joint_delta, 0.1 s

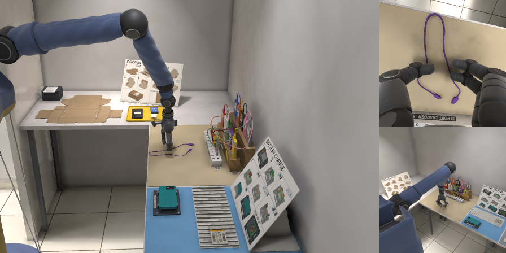R joints 10 105 -63 96 -35 10 75, 332 -897 28, 3 1 -100, 96 28 3, 34, tips 0 -29 158, 15 27 160, -15 27 160. Torso joints 851. Base. Camera -1539 -1182 1012, 91 8 -42, 10 -99 3

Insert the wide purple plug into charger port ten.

R503478530459461513513492t500504500i500495500m500495500 B500500500
